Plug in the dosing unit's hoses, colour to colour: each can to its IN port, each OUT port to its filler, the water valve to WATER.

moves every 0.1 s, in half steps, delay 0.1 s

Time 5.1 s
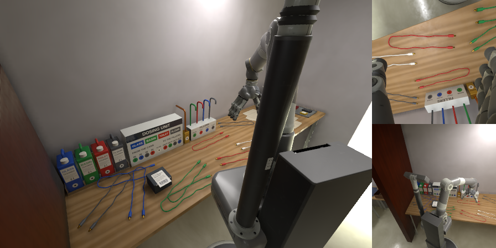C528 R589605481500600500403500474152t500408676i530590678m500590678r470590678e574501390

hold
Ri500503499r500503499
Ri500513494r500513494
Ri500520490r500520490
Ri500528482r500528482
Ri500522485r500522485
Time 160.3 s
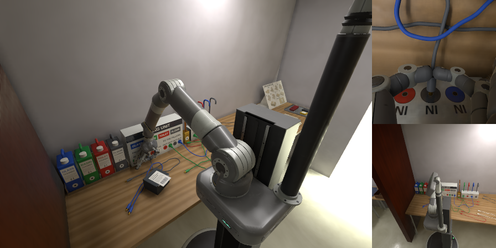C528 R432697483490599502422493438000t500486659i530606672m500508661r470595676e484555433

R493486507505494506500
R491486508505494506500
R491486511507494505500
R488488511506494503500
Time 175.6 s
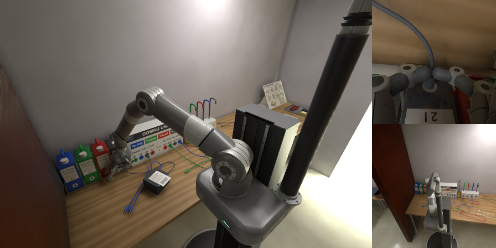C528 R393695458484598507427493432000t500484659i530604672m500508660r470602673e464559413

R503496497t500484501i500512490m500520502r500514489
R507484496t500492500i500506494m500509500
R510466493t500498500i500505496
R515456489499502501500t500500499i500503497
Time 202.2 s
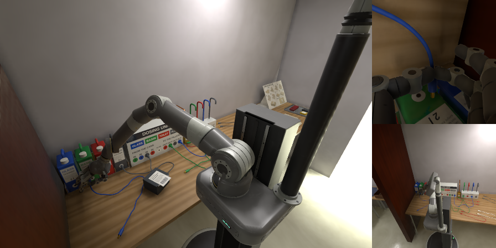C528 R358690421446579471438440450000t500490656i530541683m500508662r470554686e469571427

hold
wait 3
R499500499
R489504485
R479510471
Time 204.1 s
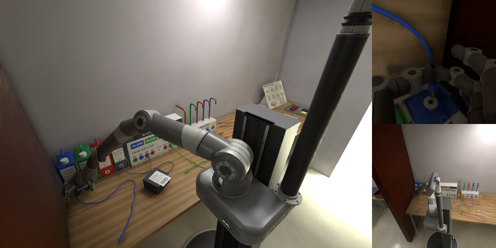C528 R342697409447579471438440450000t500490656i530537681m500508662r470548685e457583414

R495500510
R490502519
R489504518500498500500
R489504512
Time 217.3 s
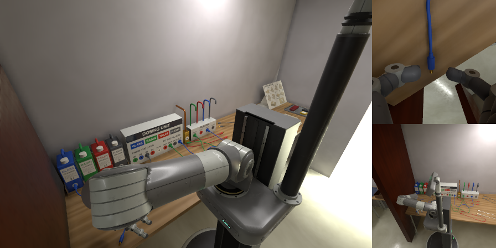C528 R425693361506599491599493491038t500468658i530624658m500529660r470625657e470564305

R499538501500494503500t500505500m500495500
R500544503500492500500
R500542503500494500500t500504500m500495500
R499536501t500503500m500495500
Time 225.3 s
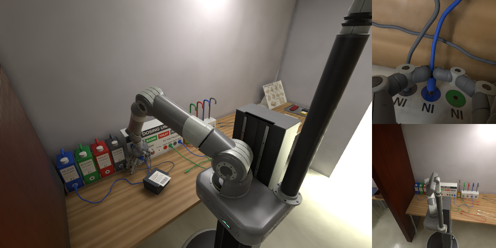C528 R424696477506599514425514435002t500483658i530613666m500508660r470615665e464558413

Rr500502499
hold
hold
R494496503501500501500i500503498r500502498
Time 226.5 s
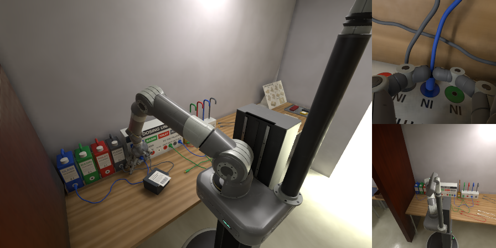C528 R422696478503598518426514435003t500482659i530615665m500508660r470615665e464557412

R478488520
Rt500507496i500502498m500493497r500504496
Ri500501499m500492496r500504497
hold
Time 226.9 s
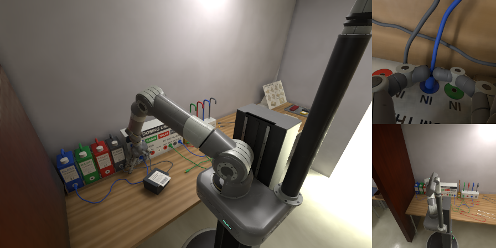C528 R421695479502598519426514434003t500482660i530614666m500508660r470615665e464558412

Rt500508495i500501499m500491495r500503497
Ri500500499m500490495
R484490515t500509495i500499500m500489494
R491494508r500495503
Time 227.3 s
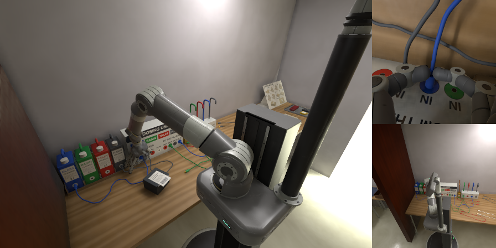C528 R421695479502598519426514434003t500482660i530612667m500508660r470617663e464558412

R497496503t500510494i500501500m500488493r500494504
R502498496501500501500
R503500494t500511493i500499501m500486492r500496503
hold
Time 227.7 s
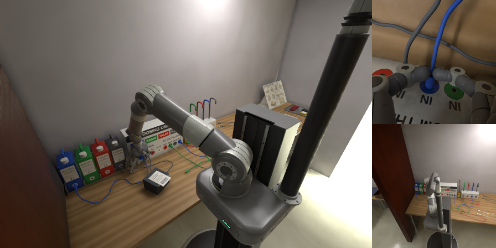C528 R422695479501598520426514434003t500482660i530611667m500508660r470612666e465556412

R500500494t500512493i500498501m500485491r500497502
hold
Rt500513492i500499501m500484490r500498502
Rt500508494i500503499m500490493r500502499
R500500497t500498498i500510493m500506498r500509494
Rt500488499i500514489m500519500r500514489
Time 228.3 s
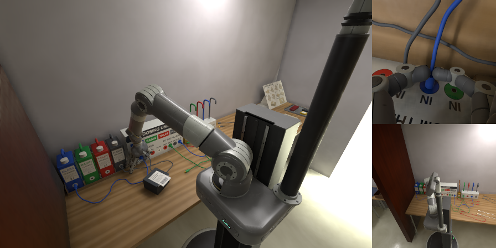C528 R422695479501598520426514434003t500482660i530610668m500508660r470610668e465556412

Rt500486500m500522501r500513490
Rt500486501i500513489m500518502
R500498500t500493500i500511490
R499484496i500510491m500503500r500502498
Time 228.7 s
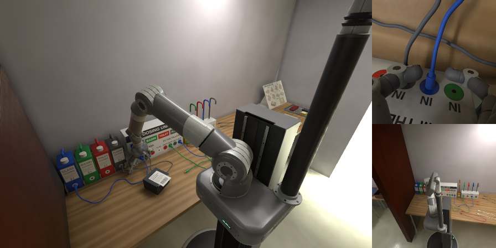C528 R422695479501598520426514434036t500470659i530621660m500528660r470622659e465556412

R501466489i500508492r500502498
R504454480497502503500
R510452475496504504500t500501500r500505495
R532452466490506509500i500503498r500504497
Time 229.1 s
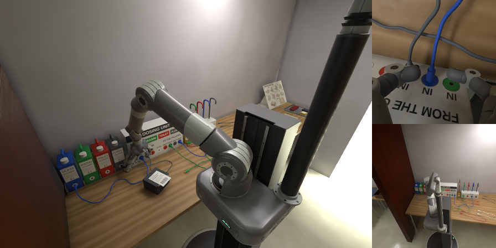C528 R423688476500598519426513434039t500468658i530628653m500530660r470623659e466551410

R556450455484508515500i500498502r500502499
R571448447481508517500i500496504
R572450443479508519500r500499501
R559458452481508515500
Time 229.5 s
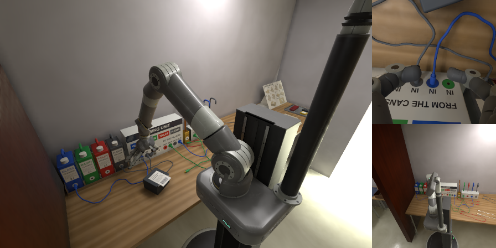C528 R433679467491599510422500437038t500469658i530627654m500530660r470626656e481534411

R543470467485504511500
R521486481491502505500
R507496493r500502498
R500500497
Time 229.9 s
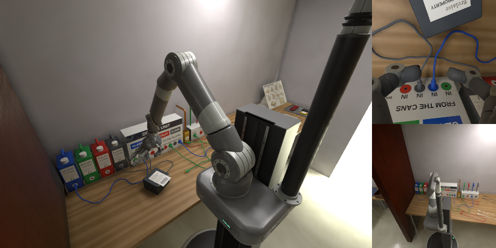C528 R442672459483599501420487441038t500469658i530625656m500530660r470623658e495525414

hold
hold
B495500499
R499500499 B483500500
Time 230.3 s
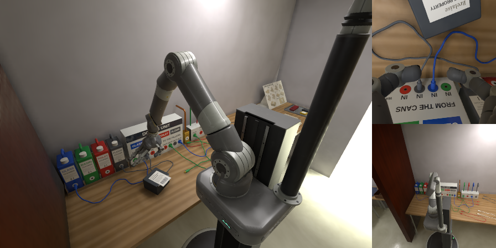C528 R442672459483599501420487441038t500469658i530625656m500530660r470623659e495525414

R503500500499500501500 B470500501
R506498503 B458500501
B449500501
B443500502
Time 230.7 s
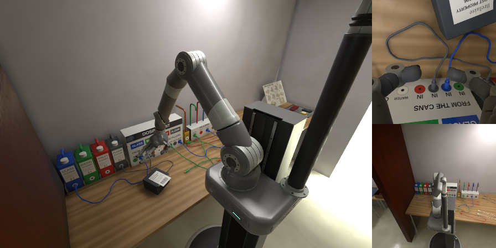C528 R454672467483599500421486441038t500469658i530625656m500530660r470623659e505525422

B441500502
B441500502
B444500502
B451500502
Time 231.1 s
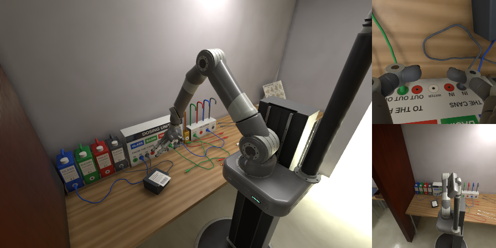C528 R475672482483598500421486440038t500469658i530625656m500530660r470623659e526525437

B460500502
B472500501
B485500501
hold
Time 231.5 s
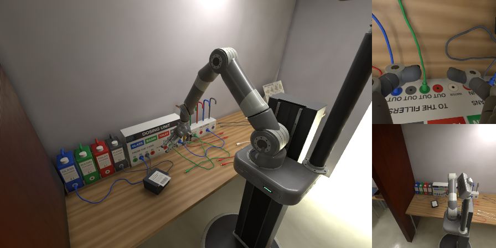C528 R488672491482598500421486440038t500469658i530625656m500530660r470623659e541525447

hold
hold
hold
hold
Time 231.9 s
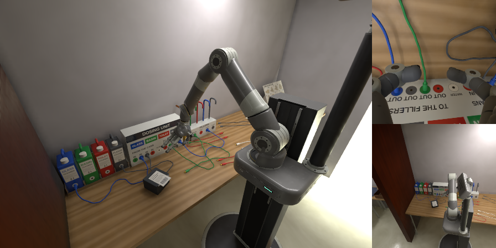C528 R488672491483599500421486440038t500469658i530625656m500530660r470623659e542525448

hold
hold
R505502493500486500500
R509506483501472499500
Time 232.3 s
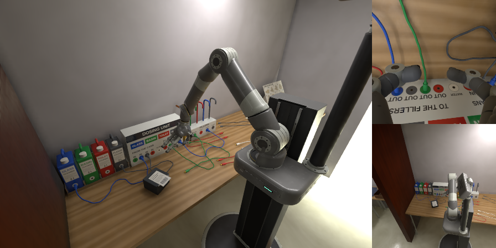C528 R488672491483599500422486439038t500469658i530625656m500530660r470623659e542525448

R515510475501458499500
R519512467501444499500
R523514463503436497500
R523514463503434497500
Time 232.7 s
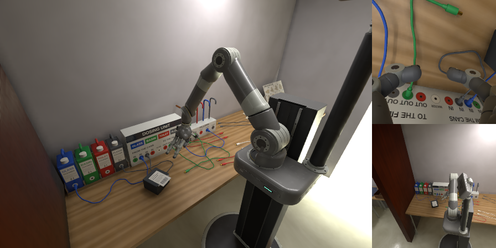C528 R492674484485599495450488414038t500469658i530625656m500530660r470623659e545525450

R522514461503432497500
R522516461503432497500
R525516462501434499500
R525516462503432500500
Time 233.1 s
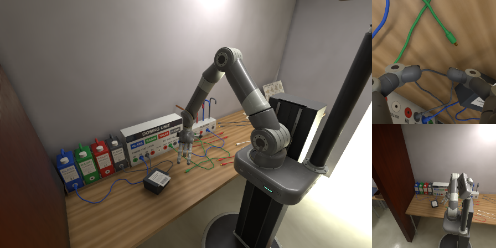C528 R497678476491599491500491400038t500469658i530625656m500530660r470623659e548525453

R525514462503432500500
R520518463503436500500
R517538468503448500500
R514556479501464499500
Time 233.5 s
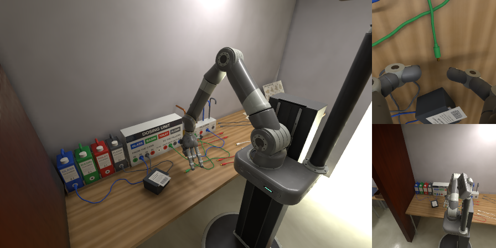C528 R502682468495599490549494413038t500469658i530625656m500530660r470623659e550526455

R506554489501482499500
R501542499
R500522500
R501506499
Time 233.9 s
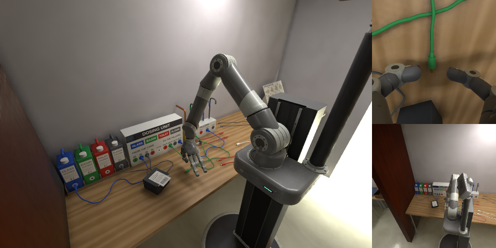C528 R503692466497599490560494420038t500469658i530625656m500530660r470623659e544533459

hold
hold
R501518501499498501500t500504500m500496500r500502498
R501538501497494503500t500505500m500495500
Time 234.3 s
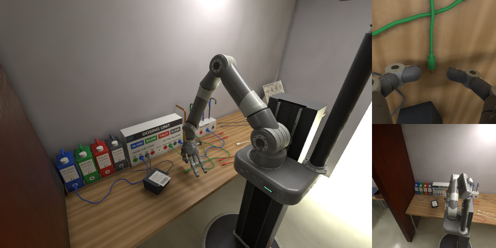C528 R503693465497599490559494420038t500469658i530625656m500530660r470623659e544533459

R501544501m500495500
R500542503499496501500t500504500m500495500
R500536500m500495500e497532524
R500528500t500503500m500495500
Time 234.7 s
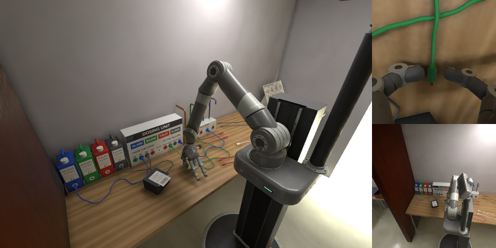C528 R504703466496599488563493422027t500473658i530625656m500524660r470622659e541541465

R501514501501500501500t500503499m500495500
R500504500t500504499m500495500
Rm500495500
Rt500504500m500495500
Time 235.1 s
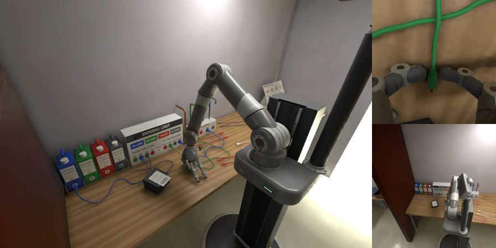C528 R504706466495599489563494422018t500477658i530625656m500518660r470622659e541544467

Rt500504500m500495500
Rt500504500m500495500
Rt500504500m500495500
Rt500504500m500495500
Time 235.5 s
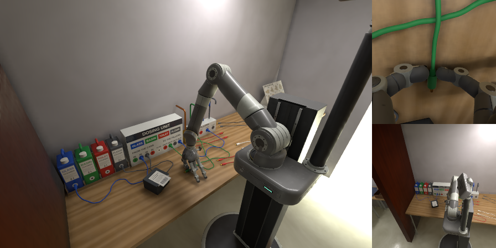C528 R504706466495599489563494422009t500480658i530625656m500513660r470622659e541544467

Rt500502499i500499501m500497498r500502498
Rt500504496i500494505m500492494r500499501
Rt500507494i500493506m500487491r500495504
Rt500506496i500492506m500490494r500491507
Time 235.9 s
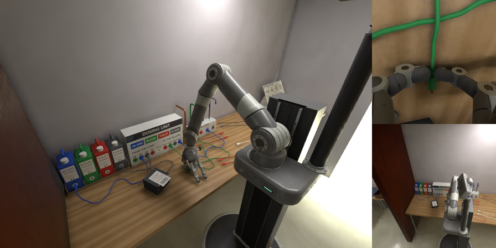C528 R504706466495599489563494422003t500483657i530622659m500509658r470621661e541544467

Rt500505498i500492506m500493497r500491507
Ri500492506r500492506
R500496500t500506497i500492505m500491496r500492505
R500476500t500507497i500492505m500489495r500495503
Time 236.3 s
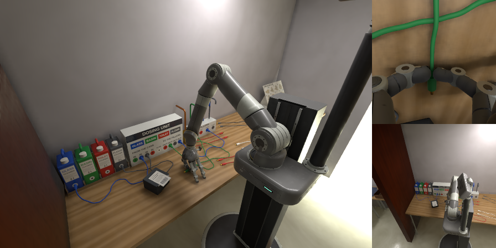C528 R504706466495599489563494422002t500483657i530613666m500509658r470611668e541544467

R500452497t500508497i500492505r500496502
R499432493t500508496i500492505r500495503
R496420487499502499500t500509496i500492504m500488494r500494503
R492408473499504499500t500509495i500492504m500487493r500494503
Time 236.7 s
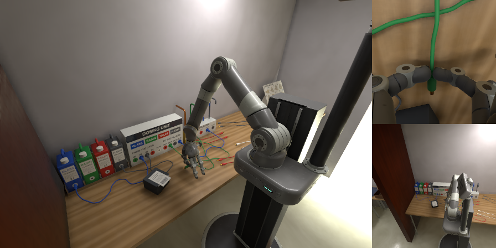C528 R504696465495599489563494422002t500483658i530605671m500508659r470606671e546537464

R488402457499506499500t500511494i500493504m500484491r500496502
R486400445500506497500t500512494m500483490r500496502
R486400440500506497500t500509495i500500501m500487492r500498501
R488400438499506499500t500507497i500506497m500490495r500503498
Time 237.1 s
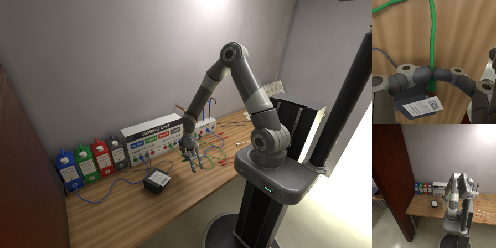C528 R501672455496599490559494419001t500484658i530596676m500508660r470599675e553521451

R490402439499506499500t500504498i500510494m500493497r500508495
R492404437499506499500i500513492m500495498r500512493
R492408437t500504498i500512493r500512493
R493410439497504500500i500510494r500510494
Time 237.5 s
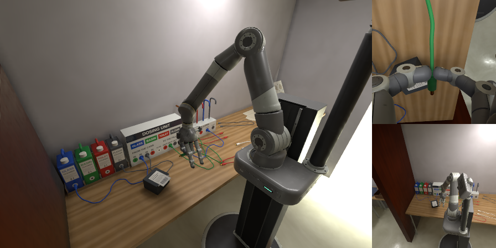C528 R499650441496599490555494417001t500484658i530607670m500509660r470607670e563508432

R495408437497506500500
R495408437499506499500t500504498i500503497m500494497r500503497
R495410437499504499500t500505498i500501499m500493496r500501499
R493408436497504500500
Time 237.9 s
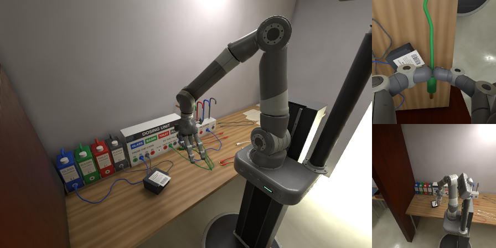C528 R498632429496599491552494415001t500484658i530614665m500508661r470615665e573500411

R495408435497504500500t500506497i500499501m500491495r500499501
R496408436497504500500e546498437
R495408437499504499500t500506496i500498502m500490494r500498502
R495402435499504499500t500507496i500498501m500489493r500498501
